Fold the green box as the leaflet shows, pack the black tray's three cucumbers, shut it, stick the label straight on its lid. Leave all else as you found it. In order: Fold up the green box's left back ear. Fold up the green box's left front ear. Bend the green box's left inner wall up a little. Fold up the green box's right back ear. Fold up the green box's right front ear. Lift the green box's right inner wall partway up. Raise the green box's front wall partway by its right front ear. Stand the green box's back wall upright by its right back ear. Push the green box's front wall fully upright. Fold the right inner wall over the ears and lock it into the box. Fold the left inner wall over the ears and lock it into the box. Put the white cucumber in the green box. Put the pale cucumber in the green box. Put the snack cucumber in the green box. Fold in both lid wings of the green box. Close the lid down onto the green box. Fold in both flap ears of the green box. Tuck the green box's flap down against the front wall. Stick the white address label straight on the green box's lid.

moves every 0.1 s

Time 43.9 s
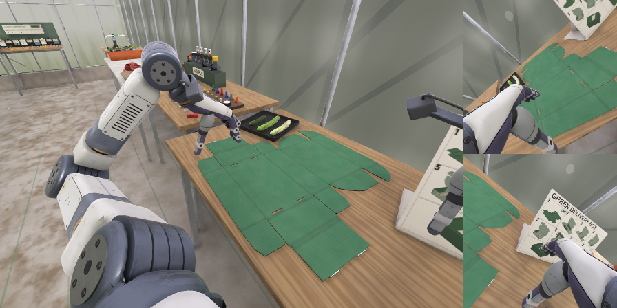C534 R589563301500600500585500552096t515488623i521606624m504606625r487607622l472604602e604523213 L492565358500600500415500447096t515512623i521394624m504394625r487393622l472396602e413573334 E558534

hold
R500499500 L500499500
R500496500e500496500 L500496500e500496500
R500491500e500491500 L500491500e500491500
R500486500e500485500 L500486500e500485499
R500482500e500481500 L500482500e500482499
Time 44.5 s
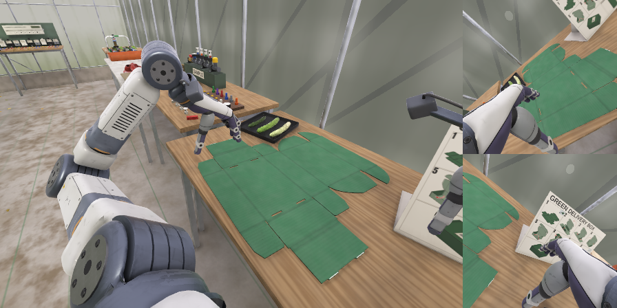C534 R589563301500600500585500552096t515488623i521606624m504606625r487607622l472604602e604523213 L492564358500600500415500447096t515512623i521394624m504394625r487393622l472396602e413573335 E558534

R500478500e500478500 L500478500e500478500
R500474500e499476500 L500475500e501476501
R500472500e499475500 L500472500e502475503
R500474500e499476500 L500473500e501475502
R500477500e500478500 L500477500e500477501
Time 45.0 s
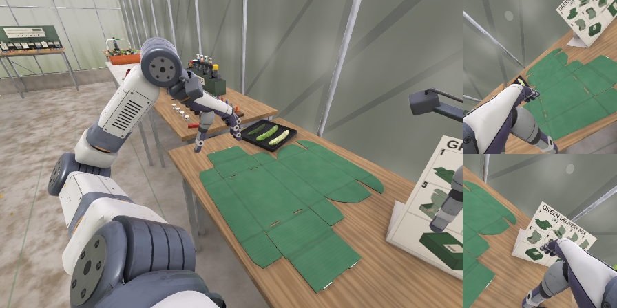C534 R589561301500600500585500552096t515488623i521606624m504606625r487607622l472604602e604522213 L492563358500600500415500447096t515512623i521394624m504394625r487393622l472396602e414572335 E558534

R500478500e500479500 L500479500e500479500
R500480500e500479500 L500480500e500480500
R500479500e500479500 L500479500e500479500
R500479500e500479500 L500480500e500479500
R500479500e500479500 L500480500e500479500
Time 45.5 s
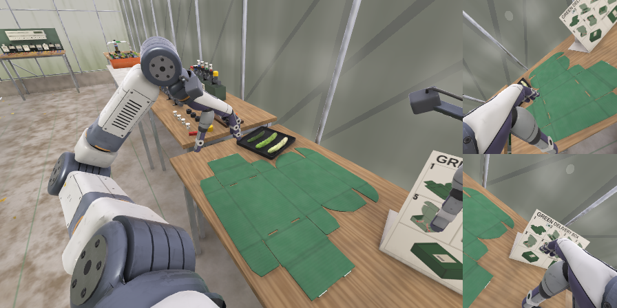C534 R589561301500600500585500552096t515488623i521606624m504606625r487607622l472604602e604522213 L492563358500600500415500447096t515512623i521394624m504394625r487393622l472396602e414572335 E558534

R500481500e500480500 L500480500e500480499
R500479500e500479500 L500479500e500479500
R500479500e500479500 L500478500e500479500
R500479500e500479500 L500479500e500479500
R500480500e500480500 L500480500e500480499
